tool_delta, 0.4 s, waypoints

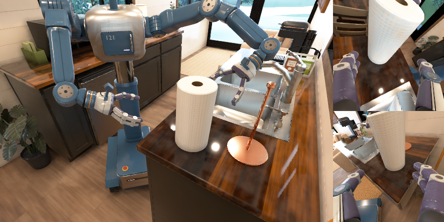R -112 382 550, 90 39 21, 16 16 -97, 110, tips 0 -64 145, 12 63 146, -12 63 146. L 227 354 648, -75 59 -29, -54 -29 79, 126, tips 0 75 145, 12 -74 147, -12 -74 147. Camera 571, 0 58 81, 100 0 0

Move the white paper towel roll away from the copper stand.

R481519589499534495501t500499500i500500500m500500500 L442467551500508523500
